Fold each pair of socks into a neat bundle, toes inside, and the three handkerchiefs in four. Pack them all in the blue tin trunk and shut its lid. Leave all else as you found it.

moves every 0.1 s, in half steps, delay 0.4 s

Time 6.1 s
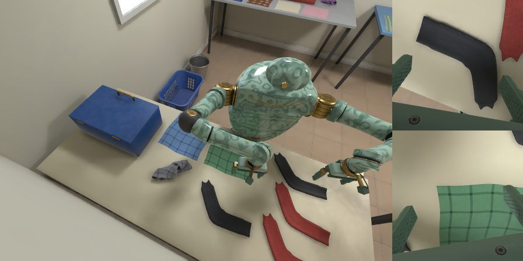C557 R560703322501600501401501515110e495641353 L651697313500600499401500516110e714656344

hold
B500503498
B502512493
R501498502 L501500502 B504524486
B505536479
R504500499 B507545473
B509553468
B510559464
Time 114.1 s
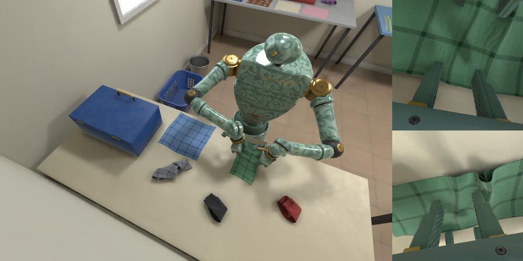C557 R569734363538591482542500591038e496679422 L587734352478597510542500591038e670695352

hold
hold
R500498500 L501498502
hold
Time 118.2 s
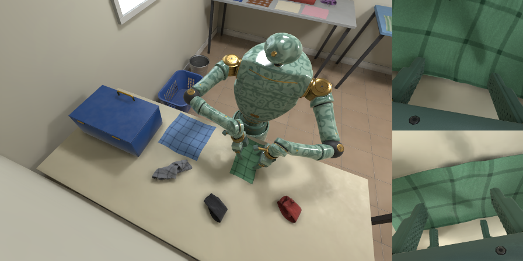C557 R570731365538591483542500591080e495678423 L587734352478597510542500591080e670694352

R500518503500500500494 L499512506
R500518503 L499512506500500500494
R500518503500500500494 L499512506
R500518503 L498512504499500498494
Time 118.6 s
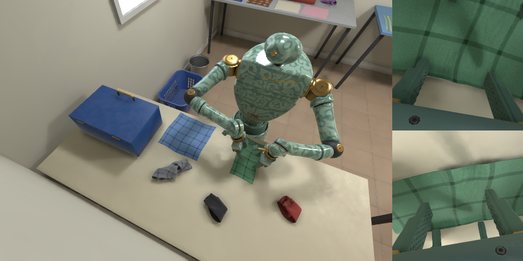C557 R570733365538591482542500591068e495679423 L587735352478597511542500591070e670695352

R500514503500500500494 L500510503
R500508503 L500506503500500500497
hold
hold
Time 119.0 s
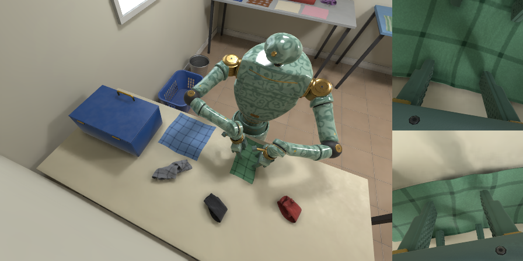C557 R570737365538591482542500591056e496681423 L587737353478597511542500591058e670697353

R500506500500500500497 L501506502500500500497
hold
R500506500500500500497 L501504502502500499497
hold
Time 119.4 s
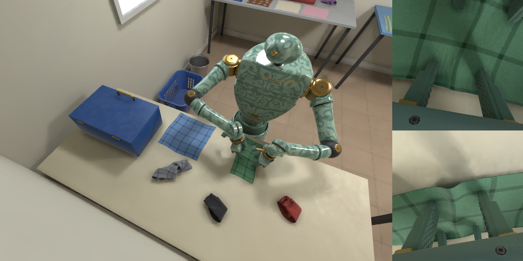C557 R570738366538591482542500591050e496682424 L587738353478597510542500591049e669697353

R500506500500500503497 L501506502502500499497
hold
R500506500500500500497 L501506502502500499497
hold
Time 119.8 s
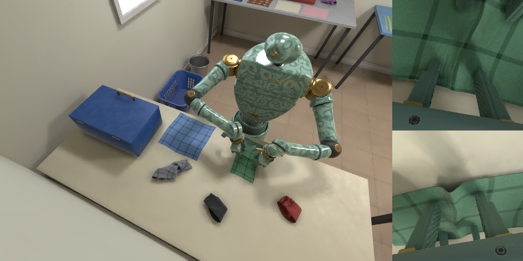C557 R570738366539590483542499591044e496682424 L587738353478597510542501591044e670697353

R499506498500502500497 L501506502502500499497
hold
R498506501500500503497 L501506502500500500497
hold
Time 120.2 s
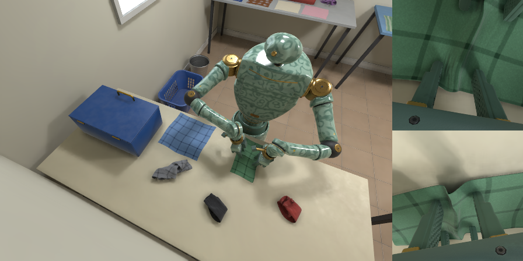C557 R570738366539591483542500591039e496682424 L587738353478597510542500591038e670697353

R500506500500500500497 L501504502503500500497
hold
R500506500500500500497 L500506500502500499497
hold
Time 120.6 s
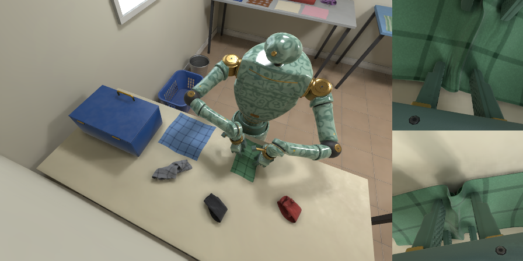C557 R570738366538591482542500591033e496682424 L587738353478597509542501591033e670697353

R500506500500500503497 L500506500500500500497
hold
R500506500500500500497 L501506502502500499497
hold
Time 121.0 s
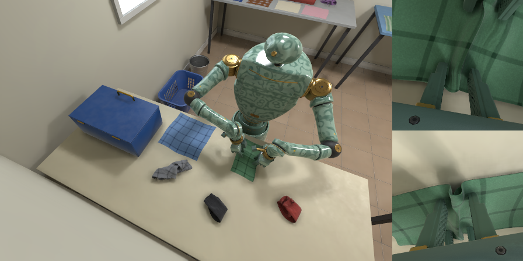C557 R570738366539590482542500591028e496682424 L587738353478597510542500591027e670697353

R497506500500500500497 L501506502502500499497
hold
R499506498501500502497 L501506502500500500497
hold
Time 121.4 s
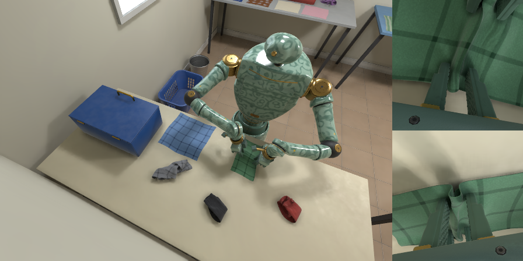C557 R570738366538591482542500591023e496682424 L587738353478597510542500591022e670697353

R500506500500500500497 L500506500502500499497
hold
R498506501500502500497 L500506500502500499497
L501506502500500500500
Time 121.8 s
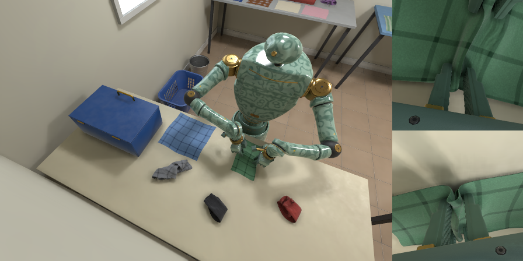C557 R570738366539591482542500591018e496682424 L587738353478597510542501591016e670697353

R500506500501500502497 L501506502500500500497
hold
R500506500501500502497
hold
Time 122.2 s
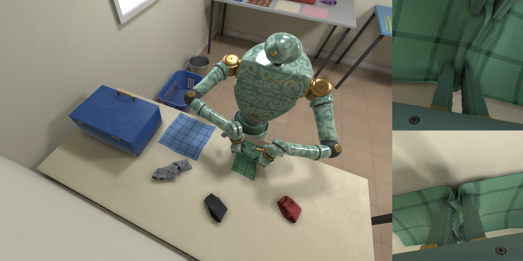C557 R570738366539590482542500591013e495682424 L587738353478597510542500591011e670697353

hold
hold
hold
hold
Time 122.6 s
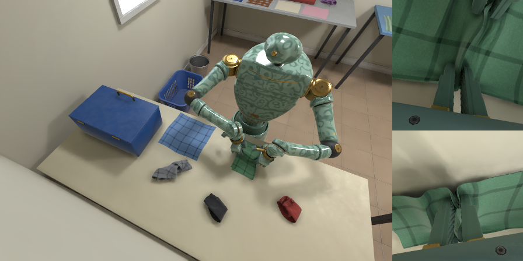C557 R570738366539591482542500591010e496682424 L587738353478597510542500591009e670697353

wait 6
R498506501500500500497 L501504502502500499497
hold
R500504500500500500497
R500502500 L502502499
R500496500501500502497 L502496499500500500497
R498488501 L500488500
R498478501500500500497 L501480502500500500497
R498470501 L501468502
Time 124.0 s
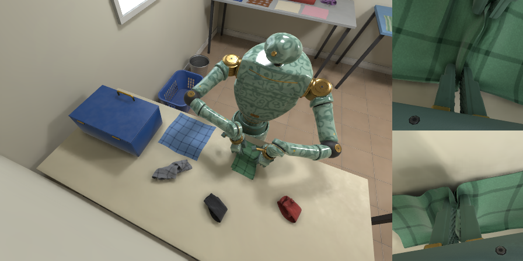C557 R570738366539590482542500591008e496682424 L587738354478597510542500591008e670697353

R500462503 L502462499
R501460502501500502504 L502460499499500498504
R501466502 L501466502
R500474500 L501474502
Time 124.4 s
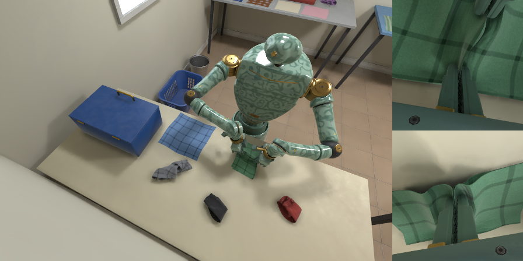C557 R570735366539590482542500591003e495680424 L587735354478597511542500591003e670695352

R498486501 L500486500
L500494500
hold
hold
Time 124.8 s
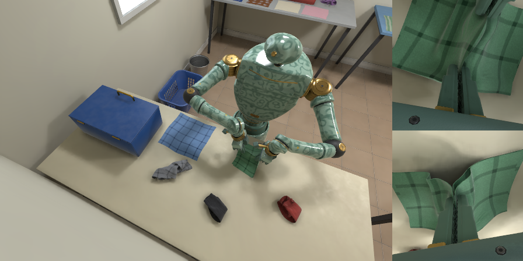C557 R570728366538591483542500591003e495675423 L587728354478597510542500591003e669690350

hold
R500488500 L501488502e498500501
R500476500 L501476502
R500464500 L501464502
R498458501 L501458502
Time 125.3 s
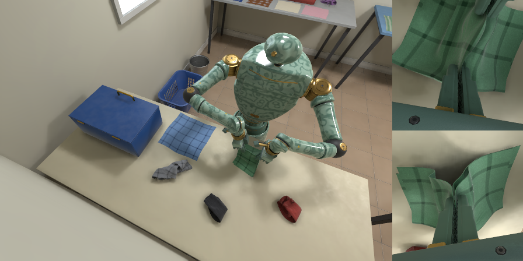C557 R570727366538591483542500591003e495675423 L587727353478597510542500591003e669689350

R498452501 L501452502
R500452500 L501452502
R500452500 L502452503
R500454500 L502456503
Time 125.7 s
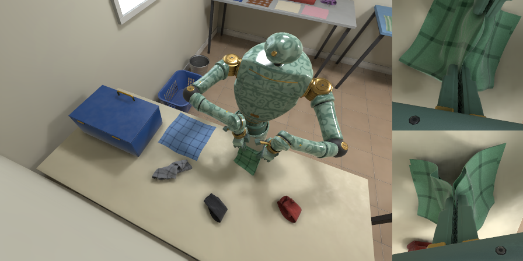C557 R570720365538591483542500591003e495671423 L587720354478597510542500591003e668686349

R498464501 L501464502
R498476501 L501474502
R500486500 L501486502
R500494500
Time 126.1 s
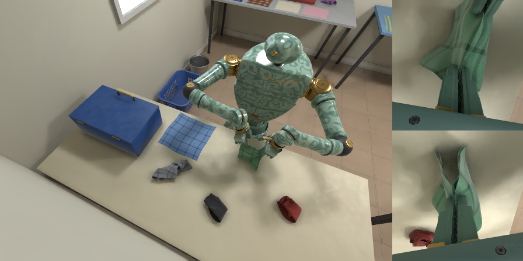C557 R570710365538591483542500591003e495666422 L587710354478597510542500591003e668678347

hold
hold
hold
hold
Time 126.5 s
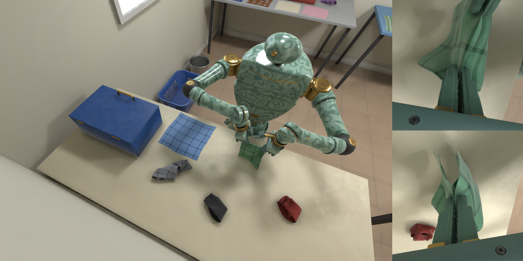C557 R570707365538591483542500591003e495664422 L587707354478597510542500591003e668676347

hold
hold
hold
hold
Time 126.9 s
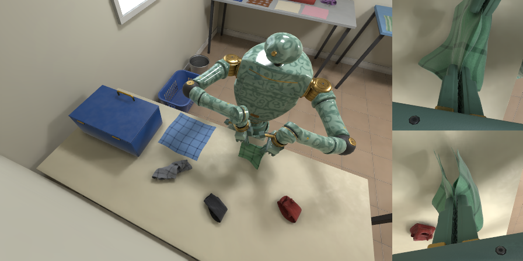C557 R570707365538591483542500591003e495664422 L587707354478597510542500591003e668676347

hold
hold
hold
hold
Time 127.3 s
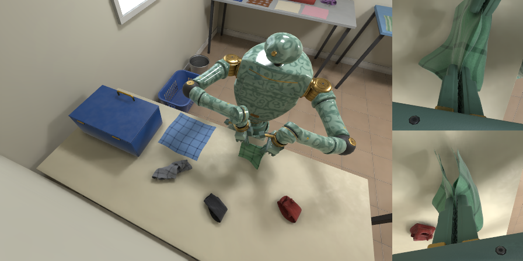C557 R570707365538591483542500591003e495664422 L587707354478597510542500591003e668676347

R493496485494502502500 L494496482494500502500
R484494467487502505500 L486494465489500506500
R476494450482500509500 L478494449483500508500
R472494441479500512500 L474494441477500510500e483518501
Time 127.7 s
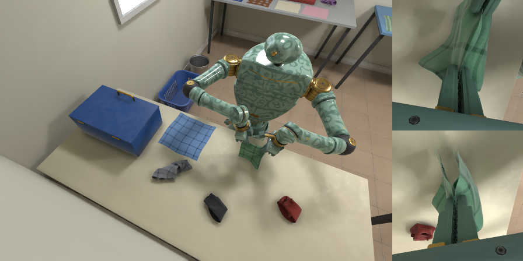C557 R570707365538591483542500591003e495664422 L587707354478597510542500591003e668676347

R473494440476500511500 L473496440475500510500
R474498444476500511500 L474498444473500511500
R475502448473500511500 L477502447474500512500
R479508453473500511500 L479508453474500512500
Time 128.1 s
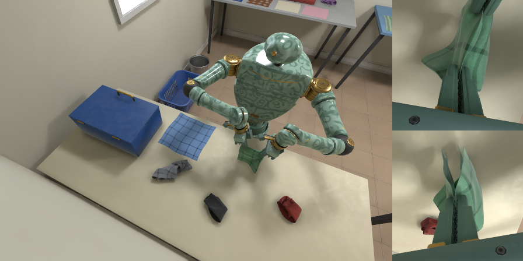C557 R565706355533590472542512590003e495663421 L583706345473596500542512590003e665677347

R484512467476500511500 L486514465476500511500
R491514482480500510500 L492516481477500510500
R500516500485500507500 L500516500485500507500
R507520515491500505500 L508518517491500505500
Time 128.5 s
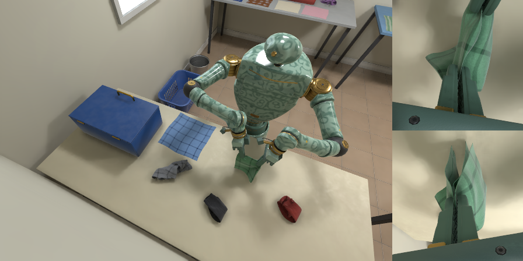C557 R561707345527587458540529587003e496663421 L578706334466593485540529587003e663681347

R512522529494500502500 L513520530494500502500
R517520538496500501500 L518522536496500501500
R516520540494500502500 L518522539496500501500
R516522540 L518520539497500502500
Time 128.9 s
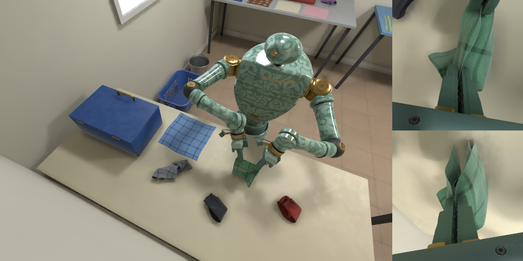C557 R559710342522582448538542582003e495665421 L577710332461588473538542582003e665687349

R517522538497502502500 L517520538497500502500e519522511
R515520536 L517520535
R514518535 L516520533
R514518535 L516518533
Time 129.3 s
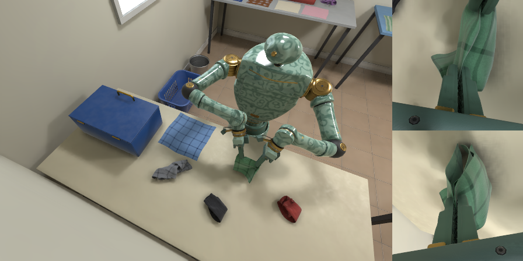C557 R563715351521580444537546581003e493669424 L581715340459586470538546580003e671692351

R514518535 L516518533
R515516532 L516516533
R512514526 L514514527
R508510519 L509508518
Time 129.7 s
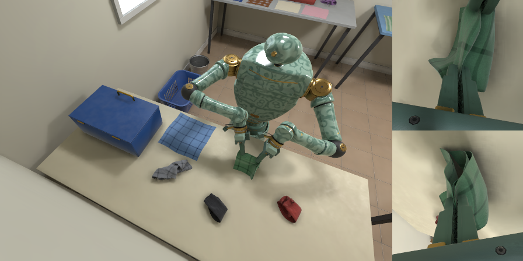C557 R566719357520580443537547580003e492671425 L583719346458586469537547580003e673695353

R504504512 L505504509
hold
hold
hold
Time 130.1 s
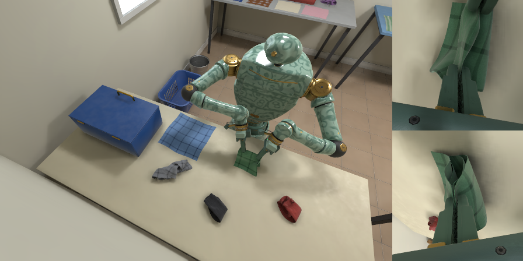C557 R569723363520580444537547580003e492673425 L587722353458586469537547580003e676697354

R503502508502500499500 L503502508502500499500
R505508516504500499500 L508508517503498498500
R510514525506500498500 L511514524505500496500
R513516530508500497500 L513516530508500497500
R515518532509500495500 L516516533509500495500
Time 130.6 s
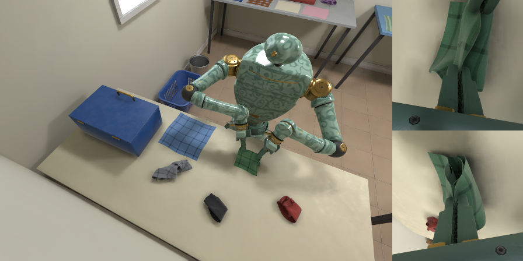C557 R569723364520580444537547580003e492673425 L587723353459586469537547580003e676697354

R513518533509500495500 L516516533509500495500
R513518533510500497500 L515518532509500495500
R513518533510500497500 L516518533509500495500
R516518533510500497500 L517518532511500494500
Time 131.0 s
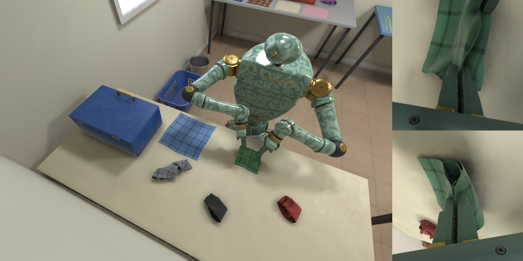C557 R572726370523583448538541583003e493676425 L589726359461588474538541583003e677698355

R514516535511500494500 L516516533511500494500
R514516535511500494500 L516516533512500493500
R514518535512500496500 L516516533512500493500e503510508
R514518535512500496500 L516516533511500494500e505512509
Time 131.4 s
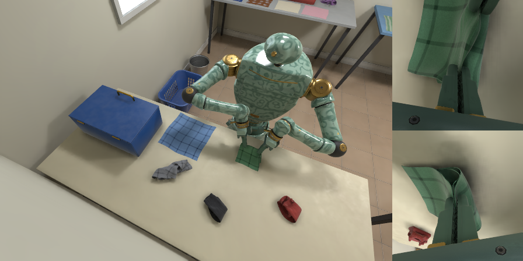C557 R575730377525585454539534585003e493678425 L593730366464591480539534585003e679699355

R513516533510500497500 L515516532509500495500e505510506
R510514525508500497500 L512514526508500497500e505506503
R508510517506500498500 L509508518506500498500
R503504510 L505504509
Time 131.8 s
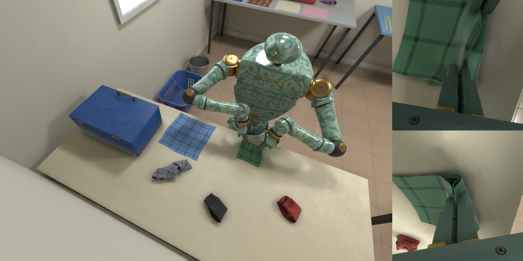C557 R578734384529588461540525588003e494681426 L596734373468594488541525588003e679701357

hold
L501500502
hold
hold
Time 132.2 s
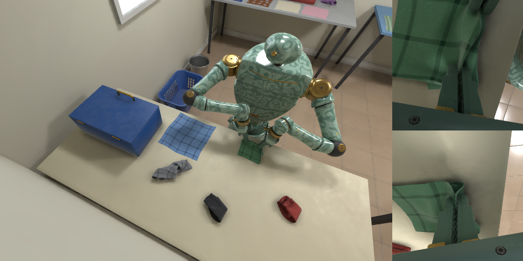C557 R580736387531589465541521589003e494683426 L598736377469595492541521589003e680701357

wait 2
L500498500500500500523
hold
L500496500
L501496502
L501496502
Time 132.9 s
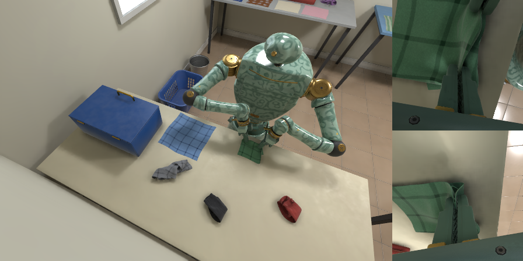C557 R580736388531589465541521589003e494683426 L598736377469595492541521589004e680702357

hold
L500498500
hold
hold
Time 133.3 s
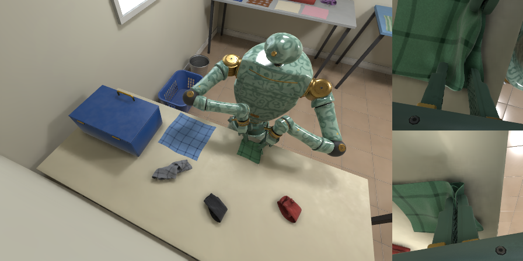C557 R580736388530589465541521589003e494683426 L598735377469595492541521589026e680701357

hold
L503492500502500496500
L506484498504500492500
L506482498505500491500
L506482498505498491500
L508482497504498492500
L507484499504498492500
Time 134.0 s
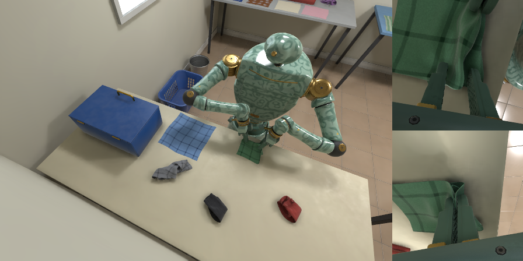C557 R580736388530589465541521589003e494683426 L598734377471595493542519589026e679699356

L504490499502500493500
hold
hold
hold
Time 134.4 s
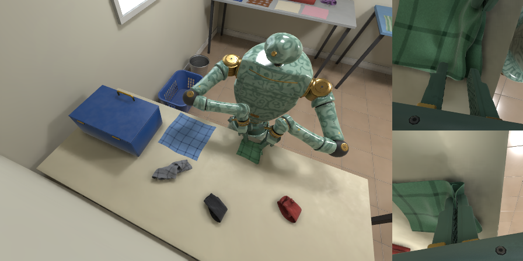C557 R580736388530589465541521589003e494683426 L600731376477597496542514590026e677694353

L503500500503500498540
L503500498505500494540
L505502496507500492540
L504508499507500492500
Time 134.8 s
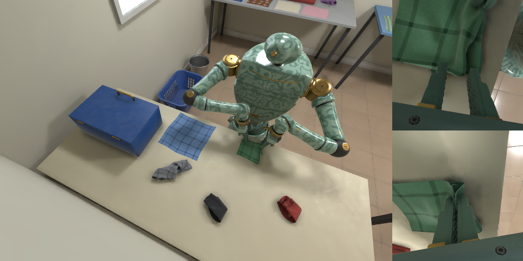C557 R580736388530589465541521589003e494683426 L600730376480598496542512590026e676693352

L503516500
L501522502
L500524503
L500522500
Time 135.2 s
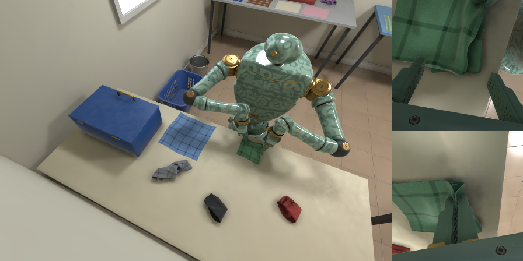C557 R580736388530589465541521589003e494683426 L600730375483599499542508590083e676692352

L500518500
L500512500
hold
hold
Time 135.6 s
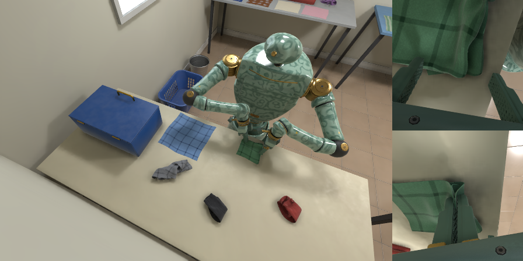C557 R580736388530589465541521589003e494683426 L601735375485599501542505590083e676695353

hold
R501500502500500500508 L498500504500500500497
L495502506
R501498502 L492502506500500500497
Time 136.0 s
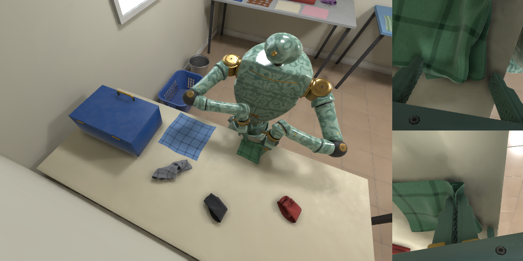C557 R580736388530589465541521589003e494683426 L601737375485599501542505590083e676696354

L494500505
L495500504500500500497
R500498500
L500500503500500500497
